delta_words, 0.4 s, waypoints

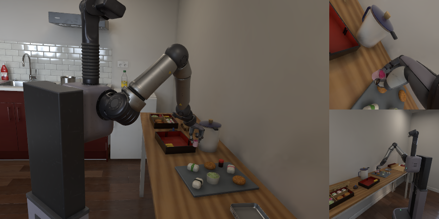R 187 433 1098, 0 100 0, 91 0 42, 14, tips 13 21 104, 12 59 105, 6 36 58, -8 34 52. Base. Camera 557, 2 25 97, 100 -7 0

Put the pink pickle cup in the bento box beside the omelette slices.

R left 65 down 22 away 159 ccw 21 close 14t500504499i500496499m500500500r500500500 B500500500
